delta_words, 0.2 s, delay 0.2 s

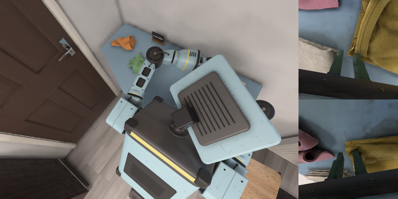R 216 890 352, 36 90 23, -80 17 58, 22. L 296 888 454, 14 99 -9, -80 17 58, 24. Base. Camera 1746, -10 92 38, 99 10 0

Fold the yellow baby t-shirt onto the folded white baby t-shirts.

R right 14 up 4 near 11 tipnear 1 tipright 2 L right 13 up 6 near 11 tipnear 1 tipright 2 B500500500
